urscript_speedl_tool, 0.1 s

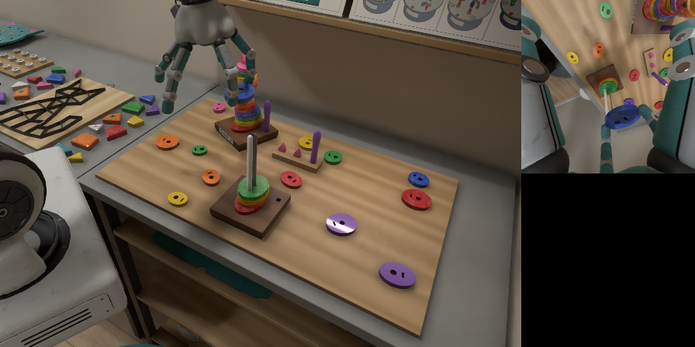R -72 314 613, 15 99 -5, 93 -16 -32, 143, tips 0 -118 127, 110 -36 131, 39 45 148, -39 46 148, -110 -36 131. Base. Camera 570, 2 65 76, 100 -3 0

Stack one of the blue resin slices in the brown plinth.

speedl(in_tool([-0.083, 0.109, 0.024, -0.01, -0.11, 0.47]), a=5)
rq_move(48)
set_thumb([0.000, 0.000, 0.000])
set_index([0.000, 0.000, 0.000])
set_middle([0.000, 0.000, 0.000])
set_ring([0.000, 0.000, 0.000])
set_little([0.000, 0.000, 0.000])
set_base([0.000, 0.000, 0.00])
